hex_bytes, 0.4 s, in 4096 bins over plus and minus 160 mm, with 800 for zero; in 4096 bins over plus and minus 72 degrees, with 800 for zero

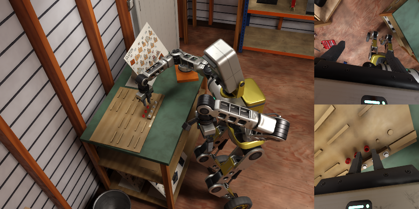R -212 1468 1318, 2 100 0, 66 -2 75, 26. L 93 1060 737, 0 100 0, -24 0 97, 110. Base. Camera 1527, -7 75 66, 100 10 0

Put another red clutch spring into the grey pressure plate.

803800839800800800C29800800800800800800000800800800
